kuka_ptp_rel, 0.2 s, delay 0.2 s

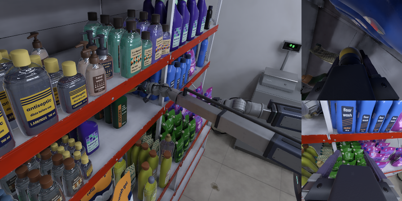R joints -11 2 19 -42 -34 47, 674 -145 42, 88 -22 -42, -24 -97 0, 80. L joints -13 201 211 -62 -20 8, 1078 11 105, 98 8 -16, -8 -57 -82, 51. Torso joints 790. Camera 435 888 701, 40 -74 -54, -86 -51 6

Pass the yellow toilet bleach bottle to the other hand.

L: PTP_REL {A1 -0.06, A2 -0.3, A3 -0.3, A4 -0.25, A5 -0.26, A6 0.12}
L: GRIP(41.5)
